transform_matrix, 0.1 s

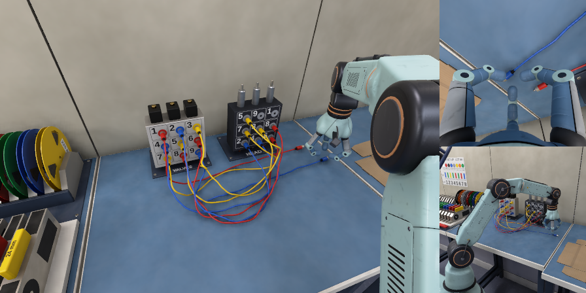R 478 -297 42, 2 -6 -100, 93 36 0, 27, tips 0 -21 133, 18 11 133, -19 11 133. Base. Head -18 38. Camera 76 183 488, 75 -24 -62, -31 -95 0
matrix: -0.361 0.932 0.019 0.478 0.931 0.362 -0.056 -0.297 -0.059 -0.002 -0.998 0.042; gripper: 0.027; thumb: 0.000 -0.021 0.133; index: 0.018 0.011 0.133; middle: -0.019 0.011 0.133
base: 0.000 0.000 0.000
head: -0.314 0.664

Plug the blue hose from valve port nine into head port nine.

matrix: -0.329 0.944 0.003 0.477 0.943 0.329 -0.043 -0.300 -0.041 -0.011 -0.999 0.021; thumb: 0.000 -0.022 0.133; index: 0.019 0.011 0.132
